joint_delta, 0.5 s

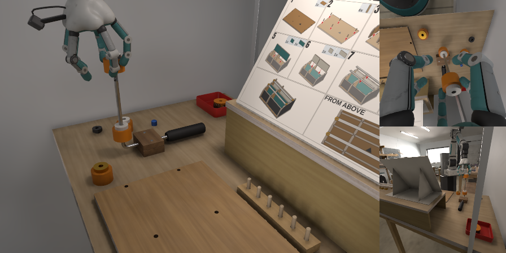R joints 13 7 119 0 44 0, 526 -105 253, 18 -5 -98, 96 -21 18, 77, tips 0 -46 146, 43 -14 146, 29 37 146, -29 37 146, -43 -14 146. Torso joints 672. Base. Camera -80 -498 455, 85 27 -45, 30 -96 0

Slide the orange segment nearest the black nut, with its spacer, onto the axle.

R500510509500480500497t500500500i500500500m497499500r503499500l500500500 B500500500
